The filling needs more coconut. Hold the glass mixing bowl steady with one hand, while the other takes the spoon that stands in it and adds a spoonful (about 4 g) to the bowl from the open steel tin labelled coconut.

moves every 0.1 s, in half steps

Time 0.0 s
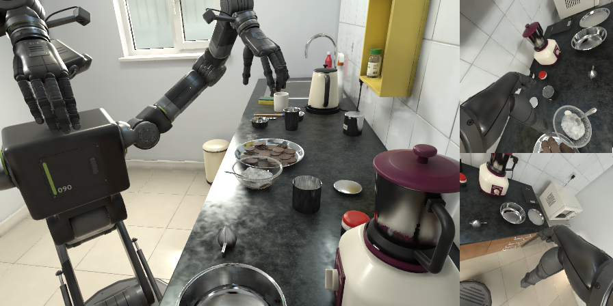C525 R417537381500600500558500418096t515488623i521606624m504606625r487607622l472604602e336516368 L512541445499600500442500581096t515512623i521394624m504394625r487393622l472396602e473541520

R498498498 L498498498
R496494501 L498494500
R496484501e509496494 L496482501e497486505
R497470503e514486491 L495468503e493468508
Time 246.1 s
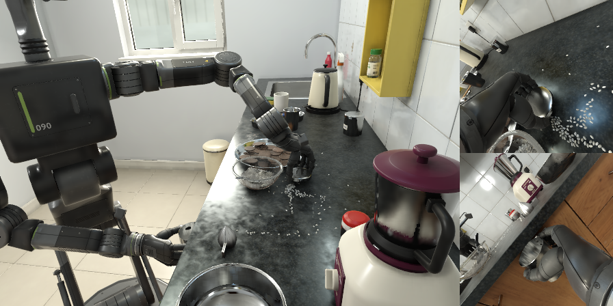C525 R461639414583509555555500416068t515506624i520588625m504589625r487589621l472589609e332620408 L544619459501600500419501442072t514498624i522411625m504411625r487418621l472416609e489541509

hold
hold
L500500500
hold
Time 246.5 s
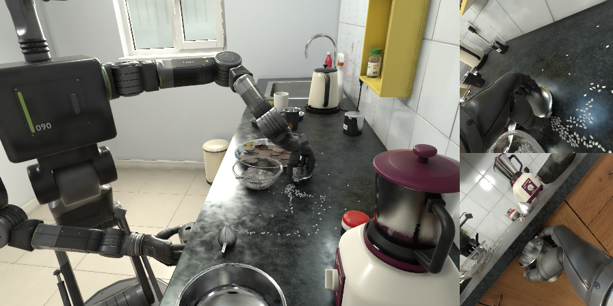C525 R461639414583509555555500416068t515506624i520588625m504589625r487589621l472589609e332620408 L544619459501600500418501442072t514498624i522411625m504411625r487418621l472416609e489541509

hold
hold
hold
hold
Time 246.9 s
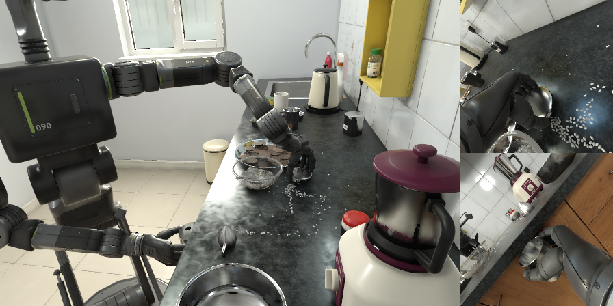C525 R461639414583509555555500416068t515506624i520588625m504589625r487589621l472589609e332620408 L545619459501600500418501442072t514498624i522411625m504411625r487418621l472416609e489541509

hold
hold
hold
L491496496500486498500e505492487
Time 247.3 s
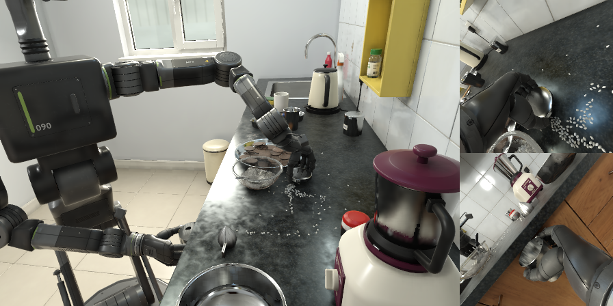C525 R461639414583509555555500416068t515506624i520588625m504589625r487589621l472589609e332620408 L545619459501600500418501442072t514498624i522411625m504411625r487418621l472416609e489541509

L484494491500472498500
L481494486500464498500
L477498487498464498500
L477498489498468498500
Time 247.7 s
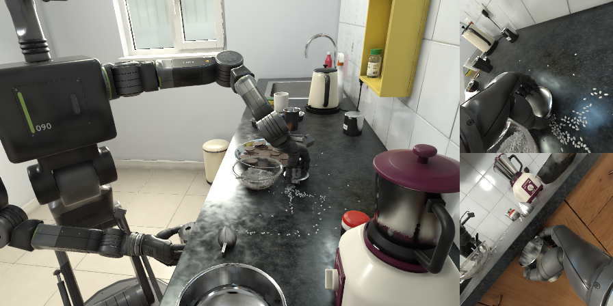C525 R461639414583509555555500416068t515506624i520588625m504589625r487589621l472589609e332620409 L541619457503600500434501425072t514498624i522411625m504411625r487418621l472416609e491540503

L480498492498474500500
Rt499522498i501488500m500494499r501496500 L489504494498484500500
L496510493
L502506489500504500500
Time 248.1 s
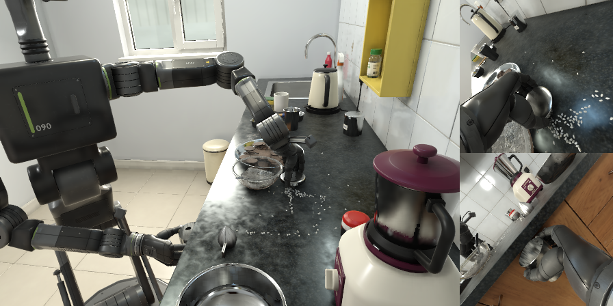C525 R461639414583509555555500416068t515506624i521588625m504589625r487590621l472589609e332620409 L539620455503600499444500417072t514498624i522411625m504411625r487418621l472416609e491540500

L505500485500512500500
L510498473500518500500
L515498464502522500500
L515498458502520498500
